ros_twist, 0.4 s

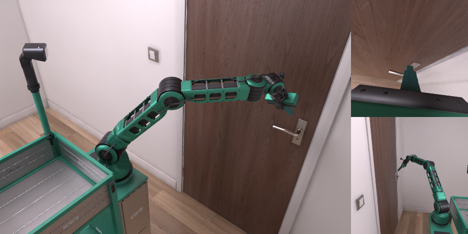R 841 -674 1137, 63 -19 -75, 0 -97 25, 0. Camera -362 -978 1913, 62 52 -58, 64 -77 0

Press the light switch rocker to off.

twist: {linear: {x: -0.073, y: 0.229, z: 0.031}, angular: {x: 0.15, y: 0.02, z: -0.01}}
gripper: {position: 0.000}
